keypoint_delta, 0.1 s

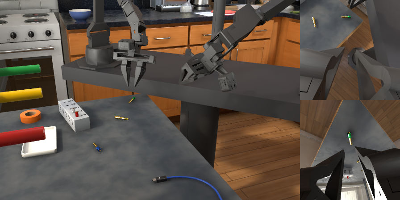R -66 370 995, -13 91 -39, 95 0 -32, 23. L 108 322 882, -49 76 43, 66 1 75, 23. Camera 433, 0 40 92, 100 0 0

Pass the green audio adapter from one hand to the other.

R500501500501500499500500499 L500500500
